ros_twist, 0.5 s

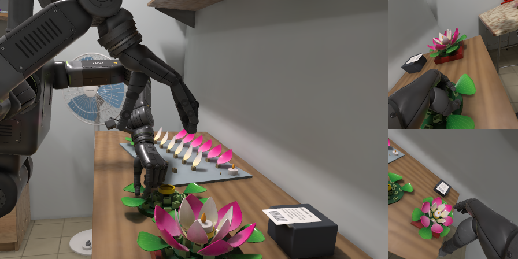R 329 -461 302, 0 0 -100, 100 0 0, 96, tips 15 -12 123, 21 106 124, 4 106 125, -13 107 122, -28 104 102. L 346 -153 49, -17 -18 -97, -42 90 -9, 11, tips 16 -28 124, 15 -65 126, 6 -43 74, -10 -40 66, -22 -39 59. Base. Camera 233 -1069 425, 26 94 -21, 97 -25 6

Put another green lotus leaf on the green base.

right_twist: {linear: {x: 0.001, y: -0.001, z: -0.001}, angular: {x: 0.00, y: 0.00, z: 0.00}}
right_gripper: {position: 0.096}
right_thumb: {thumb_x: 0.000, thumb_y: 0.000, thumb_z: 0.000}
right_index: {index_x: 0.000, index_y: 0.000, index_z: 0.000}
right_middle: {middle_x: 0.000, middle_y: 0.000, middle_z: 0.000}
right_ring: {ring_x: 0.000, ring_y: 0.000, ring_z: 0.000}
right_little: {little_x: 0.000, little_y: 0.000, little_z: 0.000}
left_twist: {linear: {x: 0.004, y: 0.000, z: -0.010}, angular: {x: 0.00, y: 0.00, z: 0.00}}
left_gripper: {position: 0.011}
left_thumb: {thumb_x: 0.000, thumb_y: 0.000, thumb_z: 0.000}
left_index: {index_x: 0.000, index_y: 0.000, index_z: 0.000}
left_middle: {middle_x: 0.000, middle_y: 0.000, middle_z: 0.000}
left_ring: {ring_x: 0.000, ring_y: 0.000, ring_z: 0.000}
left_little: {little_x: 0.000, little_y: 0.000, little_z: 0.000}
cmd_vel: {linear: {x: 0.000, y: 0.000}, angular: {z: 0.000}}
